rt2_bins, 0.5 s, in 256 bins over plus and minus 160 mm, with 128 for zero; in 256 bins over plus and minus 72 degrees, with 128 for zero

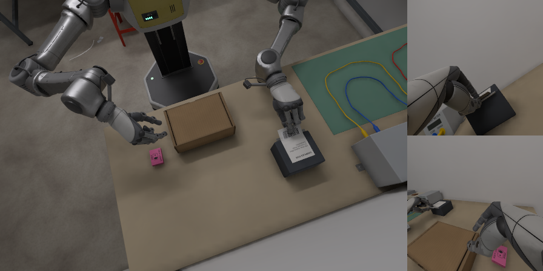R 707 -130 140, -4 67 -74, 99 11 5, 15, tips 15 29 134, 16 72 136, 7 47 80, -11 43 72. L 837 258 88, 74 0 -67, -67 0 -74, 0, tips 17 -43 133, 18 -57 135, 7 -47 77, -11 -43 69. Base. Camera 1022 -35 765, -36 4 -93, 32 94 -9

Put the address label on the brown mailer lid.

0 128 128 128 128 128 128 219 128 128 128 128 128 128 128 128 128 128 128 128 121 128 171 128 124 128 254 128 129 129 128 128 128 128 128 124 128 127 124 128 128 128
